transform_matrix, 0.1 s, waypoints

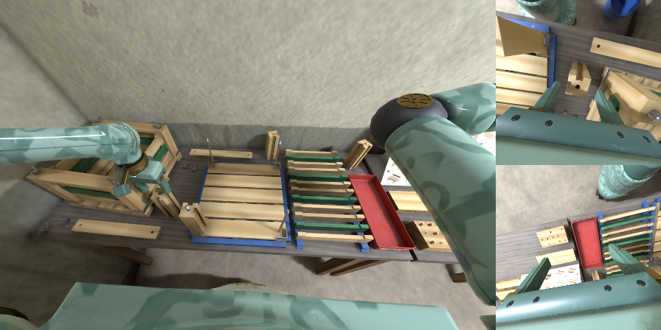R 314 -514 1147, 0 0 -100, 0 100 0, 110. L 382 313 977, 0 0 -100, 6 100 0, 66. Base. Camera 122 4 1435, 64 3 -77, 5 -100 0
right matrix: -1.000 0.001 -0.003 0.314 0.001 1.000 0.000 -0.514 0.003 0.000 -1.000 1.147; gripper: 0.110
left matrix: -0.998 0.060 0.000 0.382 0.060 0.998 0.000 0.313 0.000 0.000 -1.000 0.977; gripper: 0.066
base: 0.000 0.000 0.000

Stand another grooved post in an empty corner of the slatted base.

right matrix: -1.000 0.000 0.000 0.314 0.000 1.000 -0.001 -0.514 0.000 -0.001 -1.000 1.147
left matrix: -0.998 0.059 0.002 0.382 0.059 0.998 0.001 0.312 -0.002 0.001 -1.000 0.970
